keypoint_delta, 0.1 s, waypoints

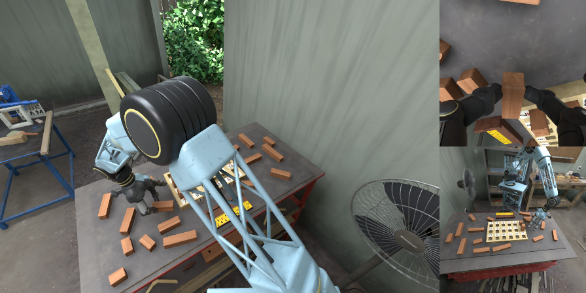R -278 734 473, 34 94 4, -10 -1 99, 25, tips 0 -25 175, 30 104 171, 0 23 177, -30 103 173. Base. Camera 822, 0 65 76, 100 0 0

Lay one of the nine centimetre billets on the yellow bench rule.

R536438502480505511496503481t500529487i500494504m500457477r500505497 B501500500
